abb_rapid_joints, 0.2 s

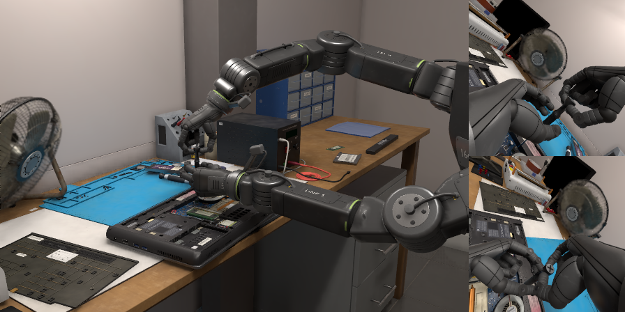R joints 111 43 -117 81 84 -45 39, 663 -240 134, 5 5 -100, 99 10 6, 3, tips 17 28 89, 15 48 90, 5 38 53, -9 36 47, -18 35 43. L joints 55 -12 -57 48 -45 -9 174, 661 -235 111, 23 -97 0, -97 -23 0, 23, tips 13 -22 105, 20 -57 106, 5 -57 105, -8 -34 55, -18 -33 50. Torso joints 565. Camera 730 846 450, -14 -95 -28, -99 14 0
T_ROB_R: MoveAbsJ [110.8,43.5,-117.0,81.4,84.4,-44.9,39.0], vmax, fine, tool0;
T_ROB_R: g_MoveTo 2.5;
T_ROB_R: Set_thumb [16.9,27.7,88.5];
T_ROB_R: Set_index [15.5,48.2,90.1];
T_ROB_R: Set_middle [5.3,37.5,52.9];
T_ROB_R: Set_ring [-8.8,36.4,47.2];
T_ROB_R: Set_little [-18.2,34.8,42.5];
T_ROB_L: MoveAbsJ [54.6,-12.1,-57.2,47.9,-45.4,-8.8,173.5], vmax, fine, tool0;
T_ROB_L: g_MoveTo 22.8;
T_ROB_L: Set_thumb [12.9,-21.8,104.9];
T_ROB_L: Set_index [19.6,-57.4,105.6];
T_ROB_L: Set_middle [5.0,-57.0,105.2];
T_ROB_L: Set_ring [-8.3,-33.9,55.5];
T_ROB_L: Set_little [-18.0,-32.9,49.9];
Set_torso [564.9];

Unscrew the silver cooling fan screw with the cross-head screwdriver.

T_ROB_R: MoveAbsJ [100.5,44.8,-103.2,69.5,110.2,-47.4,-13.2], vmax, fine, tool0;
T_ROB_R: g_MoveTo 0.0;
T_ROB_R: Set_thumb [16.4,41.0,83.3];
T_ROB_R: Set_index [18.1,35.5,83.8];
T_ROB_R: Set_middle [5.3,37.6,52.9];
T_ROB_R: Set_ring [-9.1,35.8,46.8];
T_ROB_R: Set_little [-17.6,34.0,43.1];
T_ROB_L: MoveAbsJ [54.6,-12.3,-56.8,47.5,-45.8,-8.5,173.6], vmax, fine, tool0;
T_ROB_L: g_MoveTo 23.2;
T_ROB_L: Set_thumb [12.8,-21.9,104.9];
T_ROB_L: Set_index [19.6,-56.5,105.5];
T_ROB_L: Set_middle [5.0,-56.4,105.2];
T_ROB_L: Set_ring [-8.4,-34.5,55.1];
T_ROB_L: Set_little [-17.8,-32.9,50.0];
